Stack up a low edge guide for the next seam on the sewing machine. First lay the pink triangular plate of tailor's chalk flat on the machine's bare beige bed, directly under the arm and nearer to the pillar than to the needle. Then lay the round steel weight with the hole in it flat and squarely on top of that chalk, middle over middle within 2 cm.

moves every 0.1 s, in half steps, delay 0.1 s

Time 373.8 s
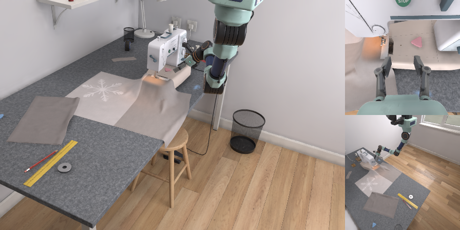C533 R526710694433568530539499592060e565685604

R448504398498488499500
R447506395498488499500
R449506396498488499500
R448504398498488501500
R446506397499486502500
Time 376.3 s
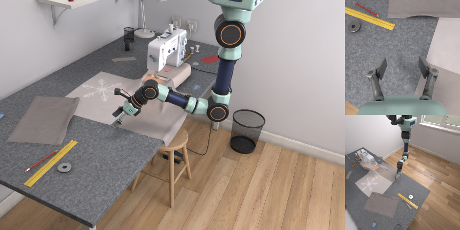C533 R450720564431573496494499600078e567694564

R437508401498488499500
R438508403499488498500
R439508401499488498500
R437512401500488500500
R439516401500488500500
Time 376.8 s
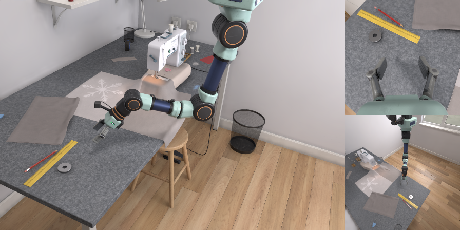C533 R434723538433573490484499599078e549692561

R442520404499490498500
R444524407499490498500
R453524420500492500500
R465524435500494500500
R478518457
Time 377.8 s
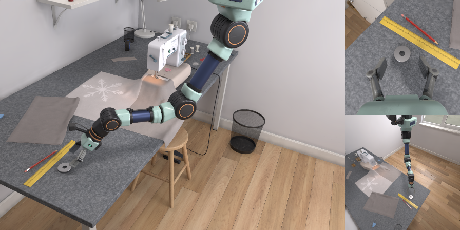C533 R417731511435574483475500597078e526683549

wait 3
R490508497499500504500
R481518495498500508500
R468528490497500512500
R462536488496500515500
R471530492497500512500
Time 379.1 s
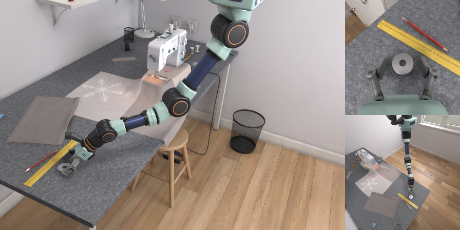C533 R409740508428567482475500597078e519679546

R500500500500500500466
hold
hold
hold
hold
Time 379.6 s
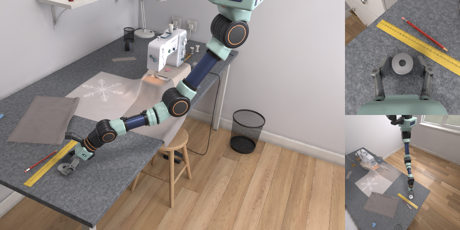C533 R409740508428567482475500597060e519679546

hold
hold
hold
R500488500
R502474501
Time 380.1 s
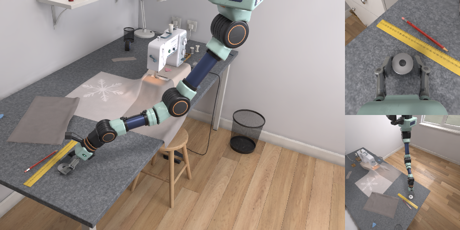C533 R409740508428567482475500597055e519679546

R508454510500502500500
R518442527
R537452555499506502500
R552472578499508502500
R563486591500510500500
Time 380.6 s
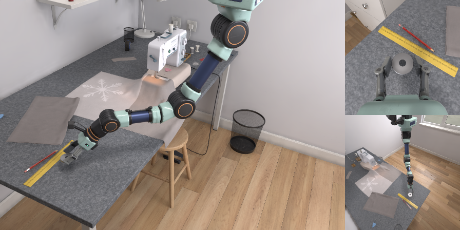C533 R415728516428567483478500598055e531686553

R561490590500510500500
R561490590500510500500
R562490595500510500500
R562490595502510501500
R563490593502512501500
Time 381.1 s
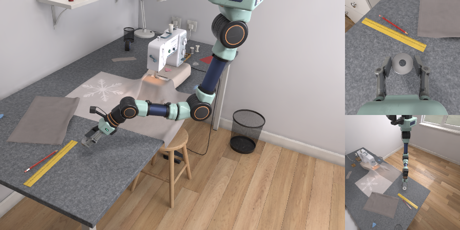C533 R430725538427567488485501599055e547692560

R563490593500512500500
R562490595500510500500
R561490592500510500500
R563490591502512501500
R565490593502512501500
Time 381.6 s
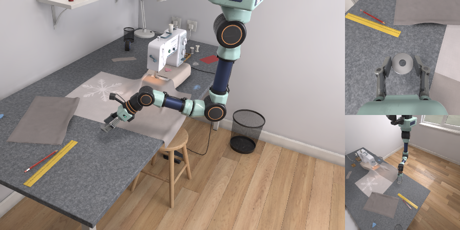C533 R446722562426567495493501600055e565694564

R563490591500510500500
R564488595500510500500
R563490593502512501500
R562490595502512501500
R561490592500510500500
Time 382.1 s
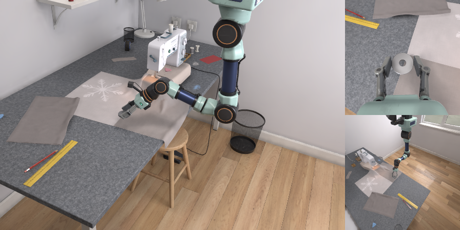C533 R465719589425567502503500600055e578693558

R561488592500510500500
R563490593501512498500
R565490593502512499500
R563490593502512499500
R562490595501512498500
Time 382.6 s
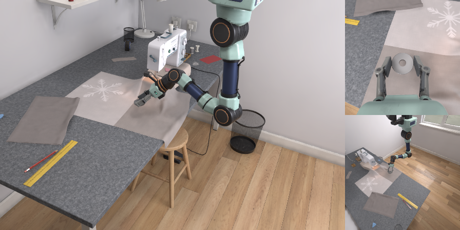C533 R480716611426566508511500599055e576692553

R562490597500510500500
R558490596500510500500
R559490598501512498500
R559490600501512498500
R557490599501510498500
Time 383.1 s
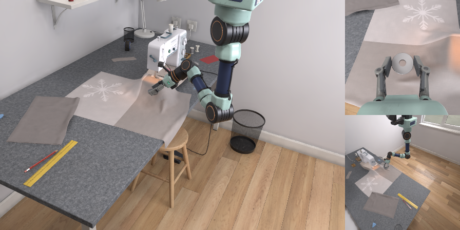C533 R495713635427566514520501598055e567694559

R556492601501510498500
R554492603501512498500
R551492600500512500500
R551492600500510500500
R552492602501510498500
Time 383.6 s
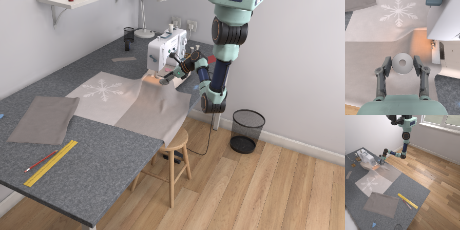C533 R510711661428566521528501596055e563693576

R550492602501512498500
R550490604501512498500
R550490604502512501500
R550492602502512501500
R549492597501512498500
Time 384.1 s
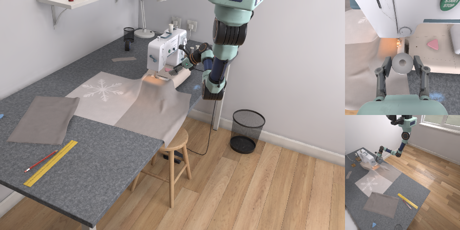C533 R522709687430566527536501593055e564687597

R540492583501510498500
R532494568501508498500
R522498543
R514498526
R507498512500502500500
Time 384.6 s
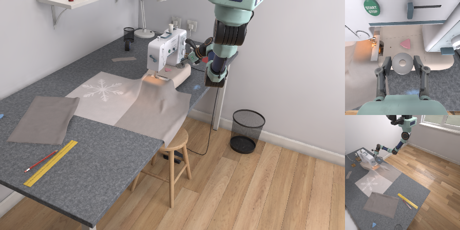C533 R532708707432567531542500591055e567679613

R502498507
hold
hold
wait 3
R495504505
R485508509
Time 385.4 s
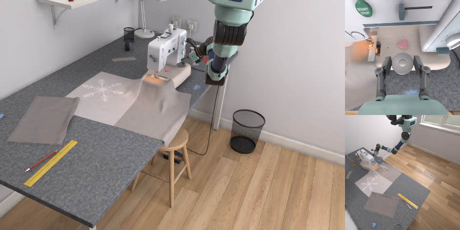C533 R533708708433567532543500590055e568678614

R469516517
R455522523502502499500
R447526528
R445528529
R450530526
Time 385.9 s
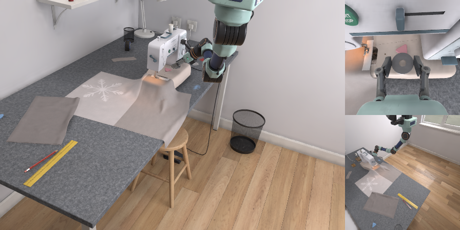C533 R524713713433567532543500590055e564676618

R457528524
R469522517
R481514510
R493508504
R498504501
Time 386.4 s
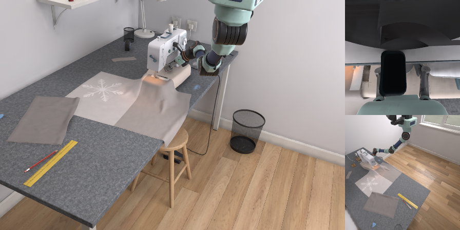C533 R514719718433567533543499590055e560671624

R499500502
hold
hold
R500500500498500499511
R502500501498500501500
R507494498
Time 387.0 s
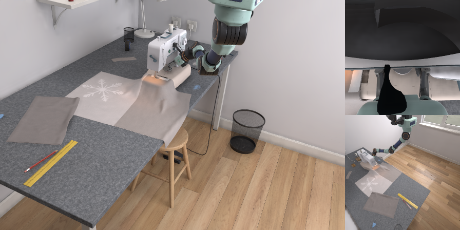C533 R513720719433567532544500590055e559670624

R517486492
R534476482
R550470474
R567464466
R576462462
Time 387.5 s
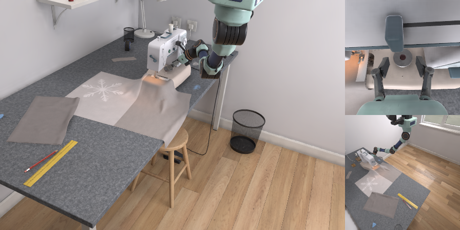C533 R520715715433567532544500590066e562674620

R572466463
R562470469
R543480478
R526488488
R510494494
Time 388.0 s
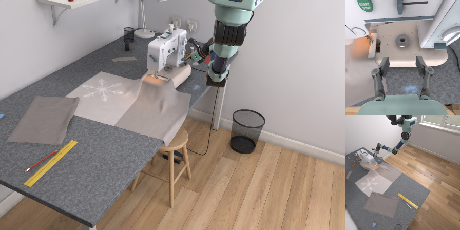C533 R537707707433567533544500590066e569680612

R507498498
R502500499
hold
hold
hold
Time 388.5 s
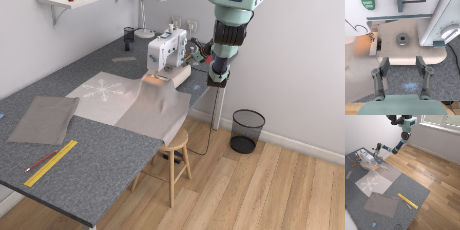C533 R539706706433567532544501590066e570680612

hold
hold
hold
hold
hold
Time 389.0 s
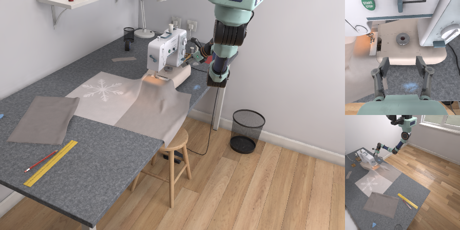C533 R539706706433567532544501590066e570680612

done
